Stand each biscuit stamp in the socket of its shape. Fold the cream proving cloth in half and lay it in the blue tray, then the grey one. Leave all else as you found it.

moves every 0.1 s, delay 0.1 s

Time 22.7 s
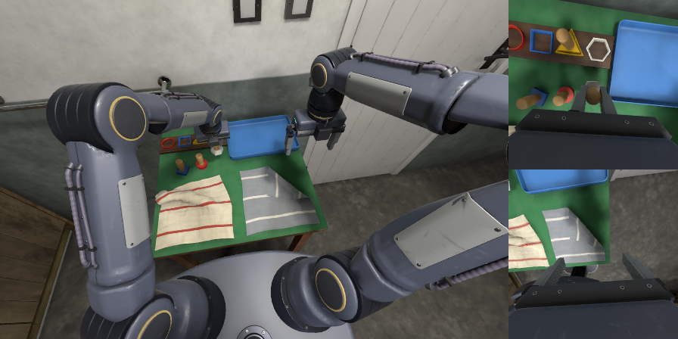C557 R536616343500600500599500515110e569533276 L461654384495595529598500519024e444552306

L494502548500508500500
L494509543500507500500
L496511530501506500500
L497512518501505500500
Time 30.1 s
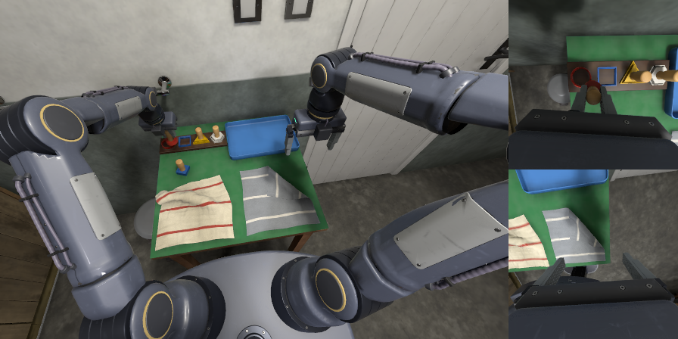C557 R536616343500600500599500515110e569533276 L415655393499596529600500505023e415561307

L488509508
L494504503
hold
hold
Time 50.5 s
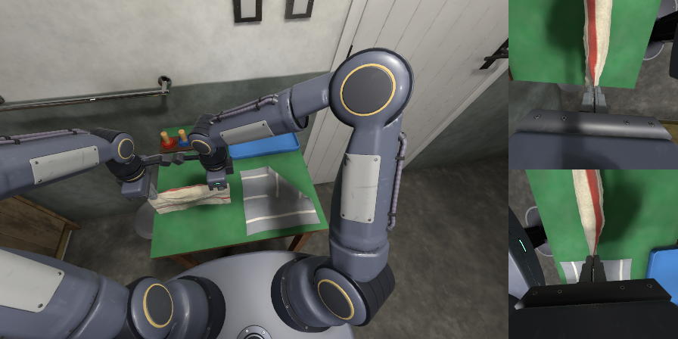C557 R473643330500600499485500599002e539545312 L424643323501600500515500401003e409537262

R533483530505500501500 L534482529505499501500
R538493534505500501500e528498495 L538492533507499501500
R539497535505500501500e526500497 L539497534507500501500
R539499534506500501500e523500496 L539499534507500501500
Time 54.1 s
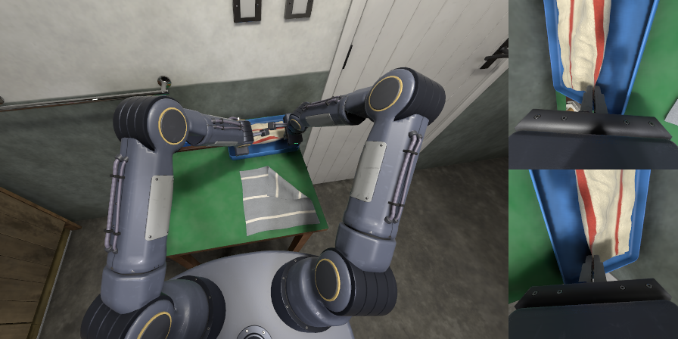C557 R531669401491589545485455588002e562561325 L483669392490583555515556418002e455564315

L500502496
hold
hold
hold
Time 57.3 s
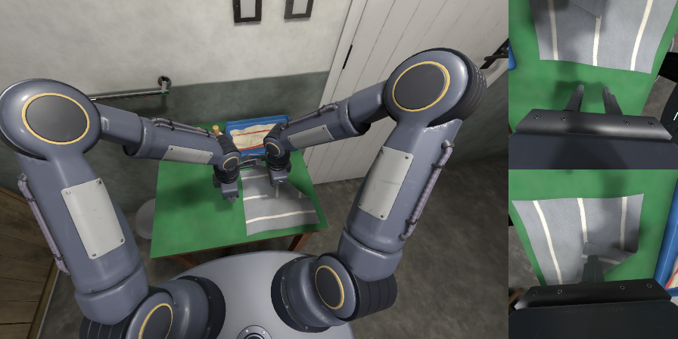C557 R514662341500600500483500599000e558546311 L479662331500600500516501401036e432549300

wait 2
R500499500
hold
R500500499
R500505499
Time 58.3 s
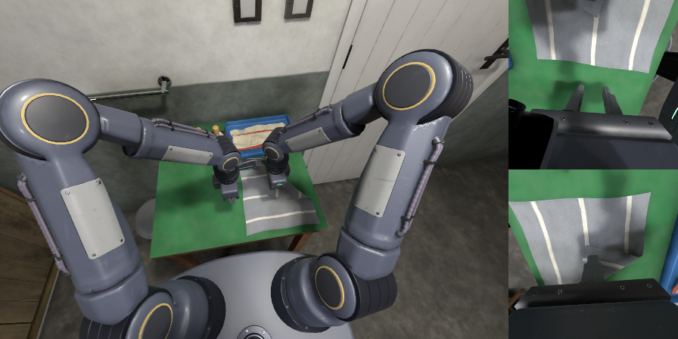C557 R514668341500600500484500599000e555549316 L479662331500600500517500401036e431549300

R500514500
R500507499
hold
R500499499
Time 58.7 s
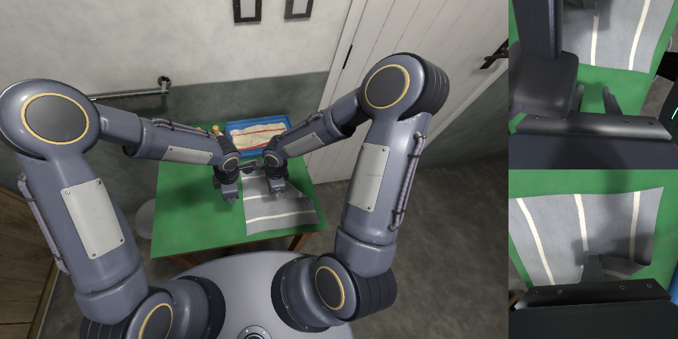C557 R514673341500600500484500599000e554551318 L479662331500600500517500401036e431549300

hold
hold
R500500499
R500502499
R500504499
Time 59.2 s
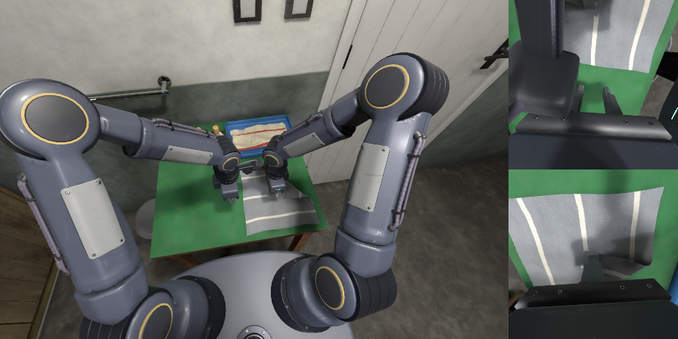C557 R514674341500600500484500599000e553551318 L479662331500600500517500401036e431549300

R500505499
R500499499
hold
hold
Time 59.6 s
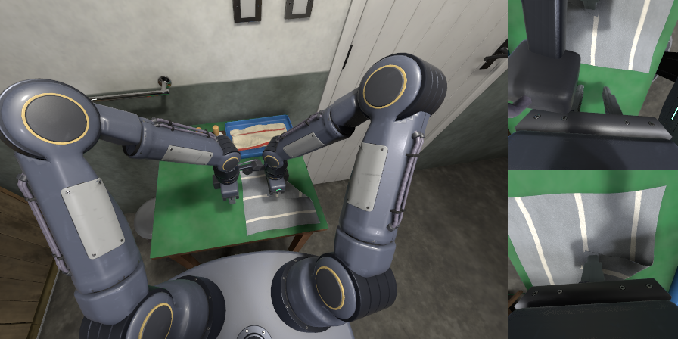C557 R514674341500600500484500599000e553551319 L479662331500600500516500401036e431549301

hold
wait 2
R504500504 L501499499
R509501509 L502499499
R515501515 L504500500
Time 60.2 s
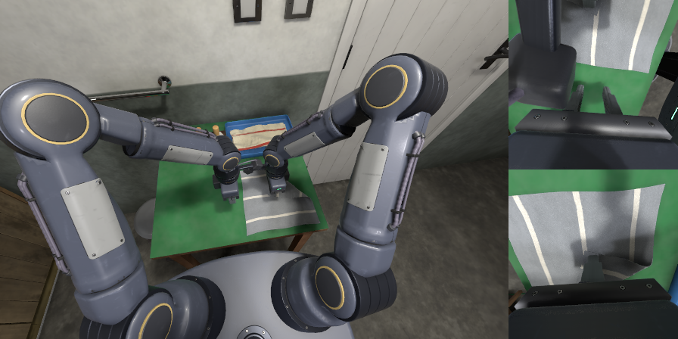C557 R515674342500600500484500599000e554551319 L479662331500600500517500401036e432549301

R520500520 L505500500
R523501523 L505499501
R523501524 L506499500
R523500523 L507500500
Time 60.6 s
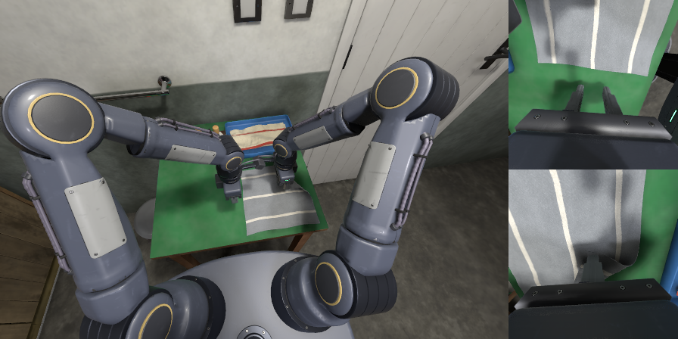C557 R523674351499600500484500599000e560553320 L481662331500600500517500401036e433549301

R523500523 L508500500
R523501523 L509499501
R523500523 L509499501
R523498523 L510499501
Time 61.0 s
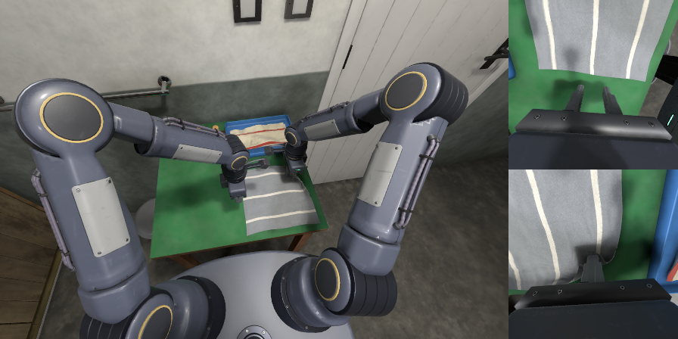C557 R532674360499600500484500599000e566556321 L485662332500600500516500401036e435550302

R521494522 L511500501
R516484516 L510499501
R511475510500499500536 L509499501
R506473498 L508499500
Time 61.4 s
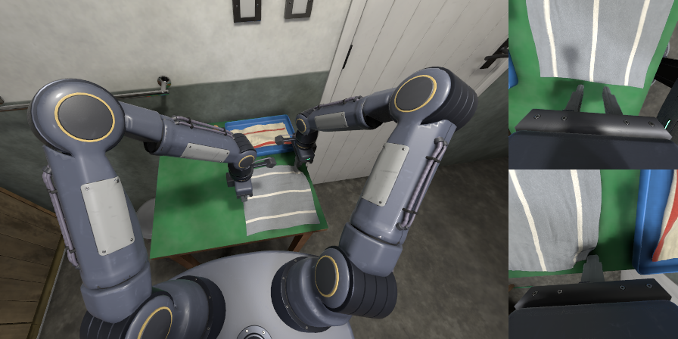C557 R540670368500600500484500599000e570558320 L489662332500600500517500401036e438551303

R504476485 L507500500
R503485468 L506499500
R503495455 L506499500
R503500451 L505499500
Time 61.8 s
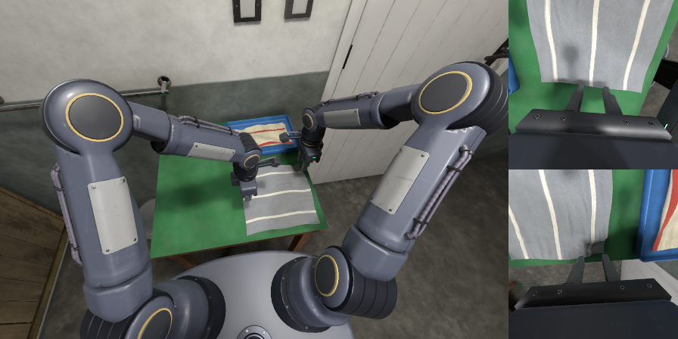C557 R542662357500600500483500599036e573549309 L493662333500600500516500401036e441552305

R503500456 L503500500
R502500467 L502500499
R501500477
R501499488500500499500 L501499500
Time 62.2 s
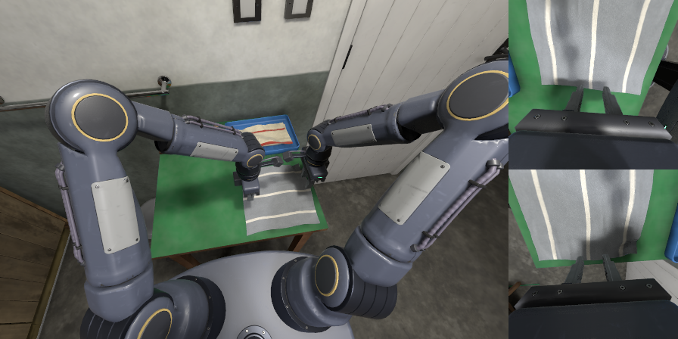C557 R543662344500600500483500599036e574545302 L494662333500600500517500401036e441552305

R500499495
hold
hold
R500508497500501500500 L500509499500501500500
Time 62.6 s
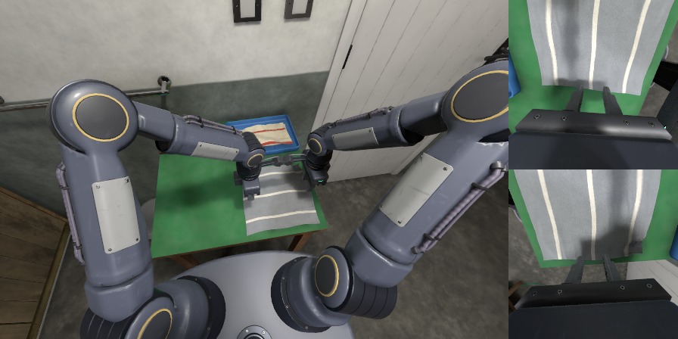C557 R544662342500600500483500599036e573544301 L494662333500600500517500401036e442552305

R500517496500502501500 L499518499500502500500
R500522496500502501500 L499522499500502500500
R500522496500502500500 L499522499500502500500
R499518497 L499518499
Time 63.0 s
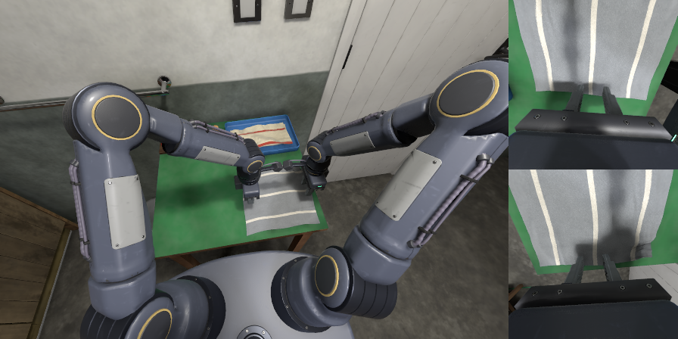C557 R544670341499600500486500599036e573546305 L494669333500600500514500401036e444555308

R499513498 L499514499
R499506499 L500507499
R500501499500500500464 L500502499500500499464
R500501499
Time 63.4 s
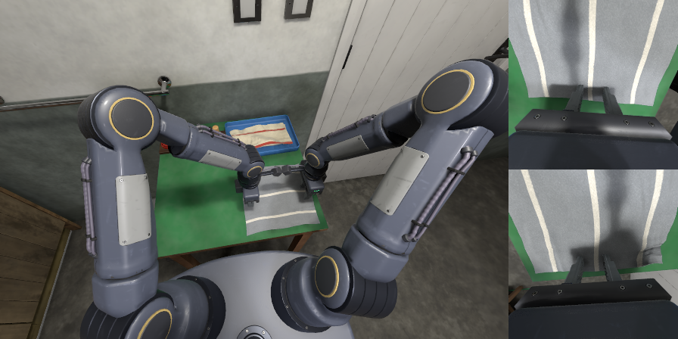C557 R544674340500600500486500599036e572549310 L494674334500600500513500401036e446558311

R500502499 L499502499500500500500
hold
hold
hold
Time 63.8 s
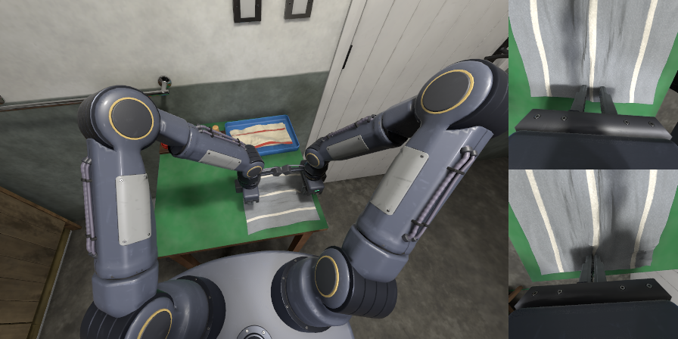C557 R544674340500600500486500599002e572549310 L494674334500600500513500401010e446558311

hold
L499502499
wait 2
R500492499 L499492499
R500481499500501499500 L499481499
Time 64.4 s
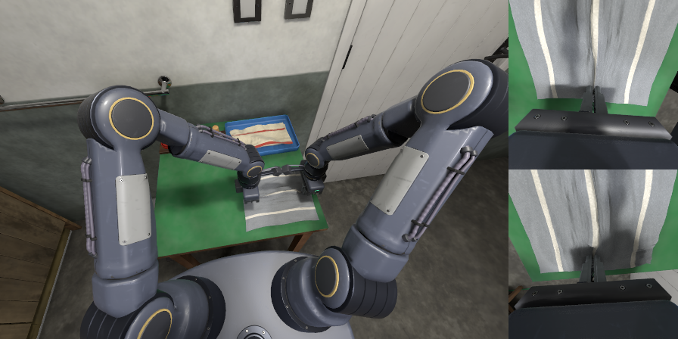C557 R544674341500600500486500599002e572549310 L494674334500600500513500401002e446558311

R500467499 L499466498
R499457499 L499458498
R499453499 L500454499
R499452500 L499453500
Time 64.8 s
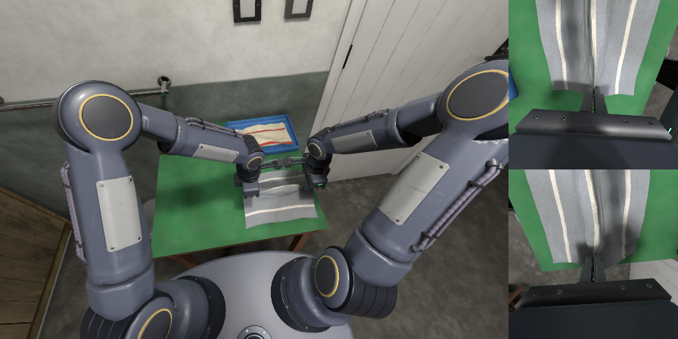C557 R544662340500600500487500599002e573543300 L494662333500600500513500401002e441552305

R499454503500500500500 L499454503
R497456509 L498456509
R495462522502500500500 L495462522503499500500
R492472535505499501500 L492471534506499501500
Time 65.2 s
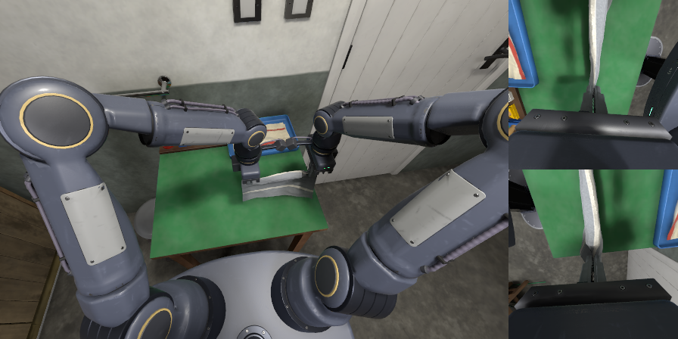C557 R543642342500600500487500599002e573537287 L494642336500600500513500401002e436546298

R490484545507499501500 L490484543508499502500
R490493550508499501500 L490494548509500502500
R489498552508500501500 L490498551510500501500
R489500552509500501500 L489499551511499501500
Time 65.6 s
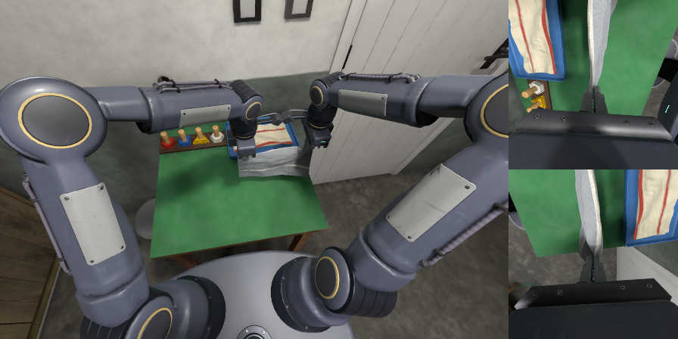C557 R540634361499600508486492599002e572540294 L490634353498599510514510402002e437547299

R489499551509499501500 L489499550511499501500
R489499552509499501500 L489499551511499502500e505515517
R489499552509499501500 L490499550511499502500
R489499553509499501500 L489499551511499502500
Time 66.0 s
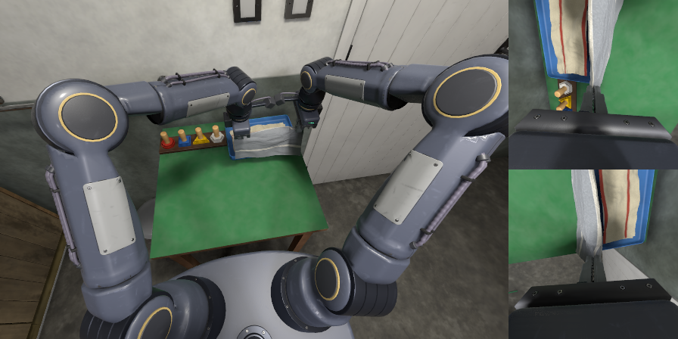C557 R535634383497598520485480597002e569546307 L486634375496597524515525404002e439552305

R490499551509500502500 L489499550511499501500
R490499552509500502500 L489499551511499501500
R489498553509499501500 L490499552511500502500
R489499552509499501500 L489499551510500502500
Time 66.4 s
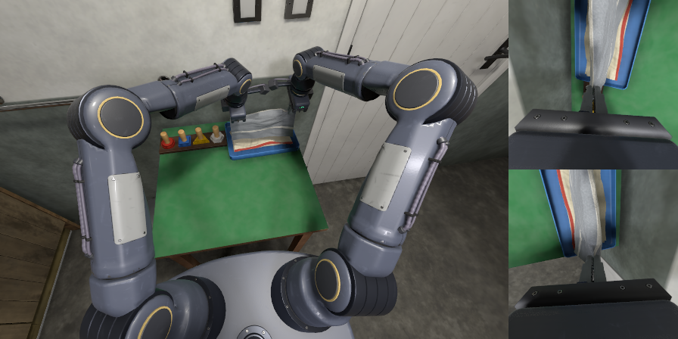C557 R531634406495595531485469594002e564554319 L482634397494592538516539409002e442559312

R490503548508499501500 L490503546510499502500
R492509540507500501500 L492509539509499501500
R495519523 L496519522
R498527505e501517510 L499527505
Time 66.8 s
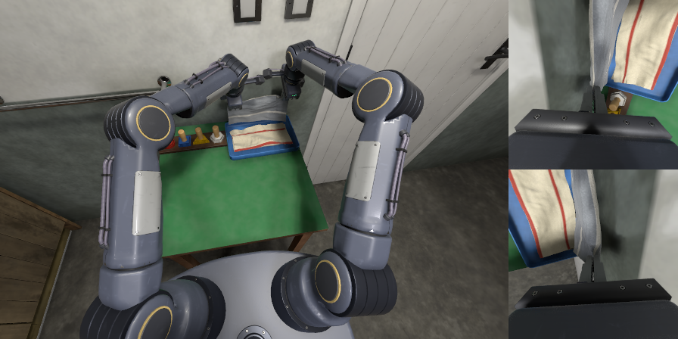C557 R527636426493591540485459590002e558566330 L478636417491586550515551415002e447570319

R501527490e508506502 L501528490
R503525481501500500500e509496495 L503526481501500500500
R504521476 L504521476502500500500
R505520473501500500500 L504520473
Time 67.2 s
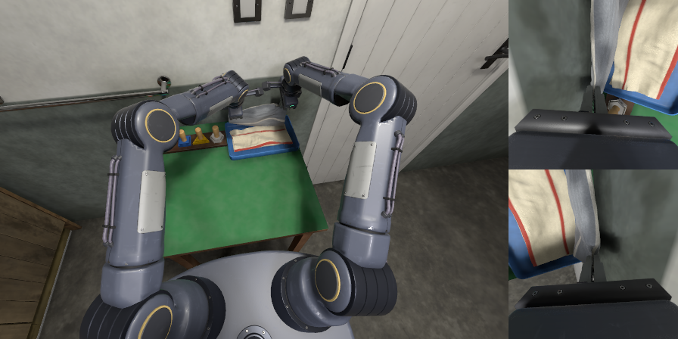C557 R527648424493590542485457589002e560568331 L478648415491585552515552416002e447572320

R505518474 L504518473501500501500
R505519473501500500500 L505519473501500501500e505492495
R504519474 L505519474501500500500
R503519474501500500500 L504519474501500500500
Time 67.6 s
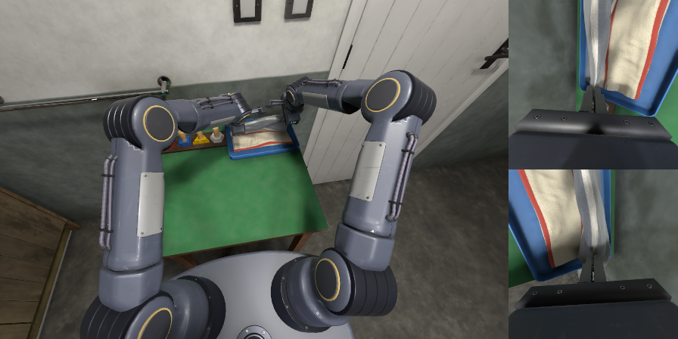C557 R529656414493590544485456588002e563563327 L480656405490584553515554417002e449566317

R504519473501500500500 L504519474501500500500
R505518473 L504519474501500500500
R504515477501500500500 L503516477501500500500
R502512483501500500520 L502512482501500500520
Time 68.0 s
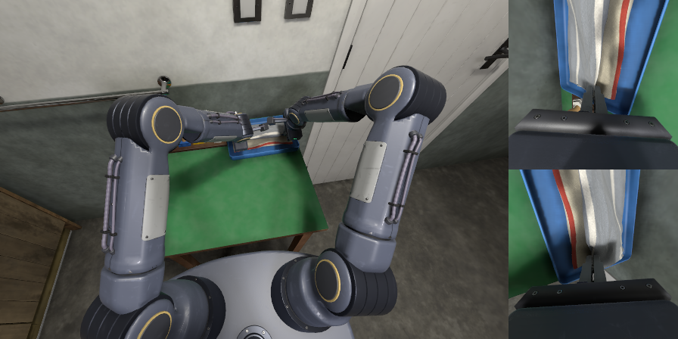C557 R531665403492589545485455588002e562559324 L482665394490583555515555418002e454563314

R501507490 L501507489
hold
hold
hold
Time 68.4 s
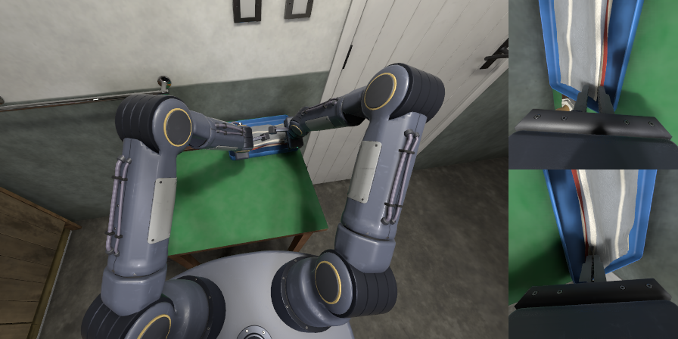C557 R532668398492589545485454587013e559558324 L483669389490583555515556419022e458562313

hold
hold
hold
R500491495 L500491495
R501481491 L501482490
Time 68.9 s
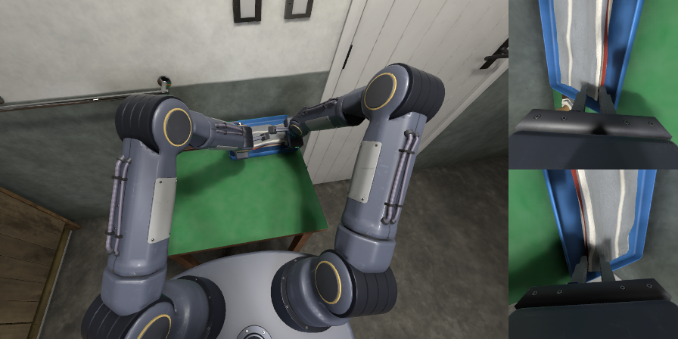C557 R532668398492589545485454587022e559558324 L483668389490583555515556419022e458562313

R501473488 L503474485
R502470484 L503471481
R503469476 L504470474
R505469468 L505470467
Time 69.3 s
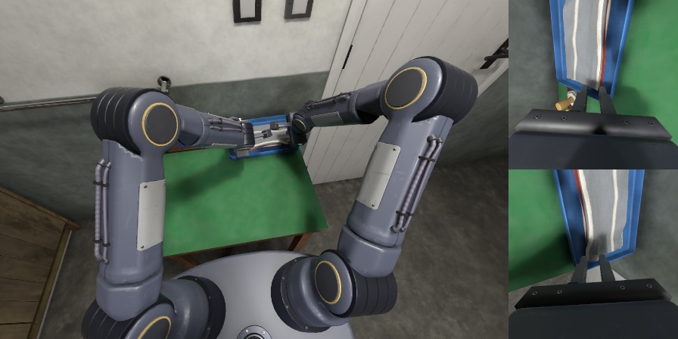C557 R533657392492589546485454587022e562552317 L484658383490583555515556419022e455555307

R505470461 L506470460
R506469456 L506470456
R506470455 L506471455
R506472458 L506472458
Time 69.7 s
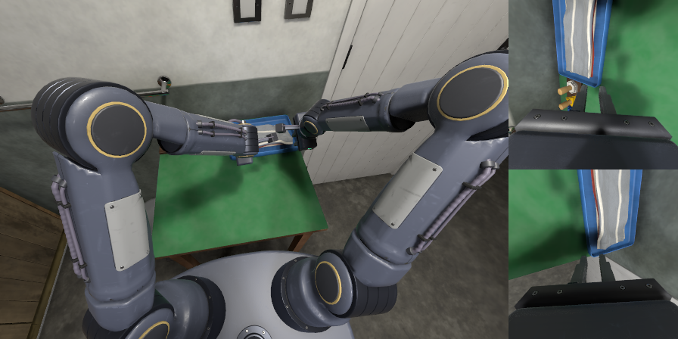C557 R536644376492589546485454587022e567541300 L487645366491583556515556419022e452543294

R504479469 L504479469
R502486479 L502487479
R501494489 L501494489
R500498496
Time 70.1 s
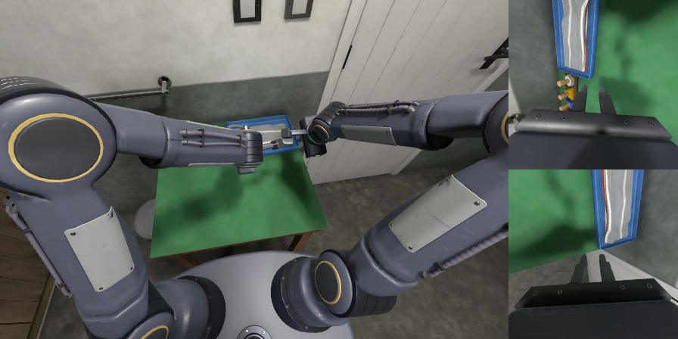C557 R537636364492589546485454587022e570535284 L488637354490583556515556419022e449537284

hold
hold
hold
hold
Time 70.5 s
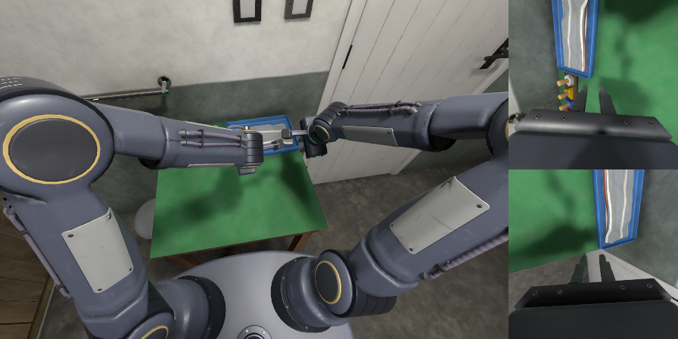C557 R537636364492589545485454587022e570535283 L488637354490583555515556419022e449537283

hold
hold
hold
hold
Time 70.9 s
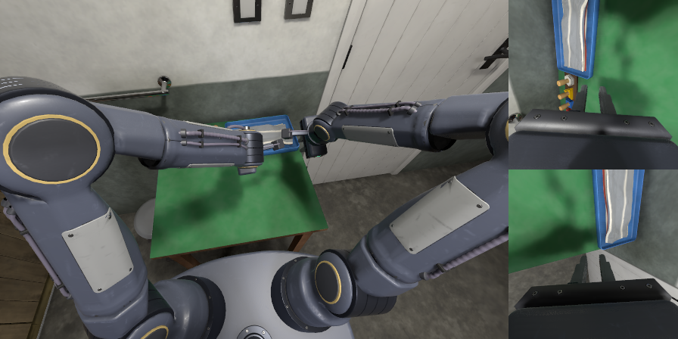C557 R537636364492589545485454587022e570535283 L488637354490583555515556419022e449537284

hold
hold
hold
hold
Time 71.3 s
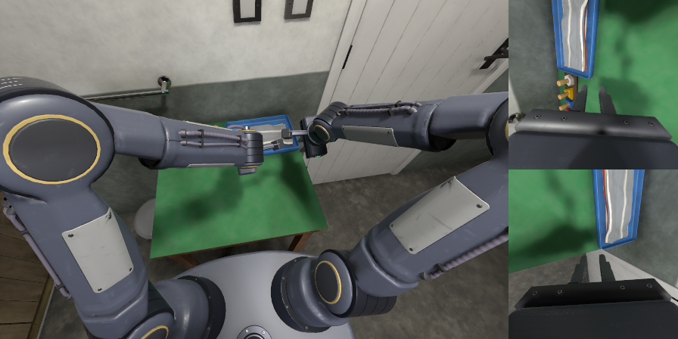C557 R537636364492589545485454587022e570535283 L488637354490583555515556419022e449537284

done
